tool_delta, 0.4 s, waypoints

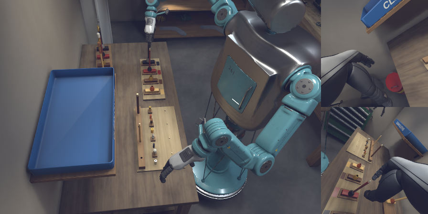R -21 876 1197, 3 100 -5, -24 -4 -97, 21, tips 15 21 124, 15 72 126, 6 43 74. L 93 811 380, 0 100 0, 91 0 43, 96, tips 15 12 123, 21 -106 124, 4 -106 125. Base. Camera 1104, 3 77 63, 100 -4 0

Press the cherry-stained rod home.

R499499512500500500499t500500500i500500500m500501499 L500500500 B500500500
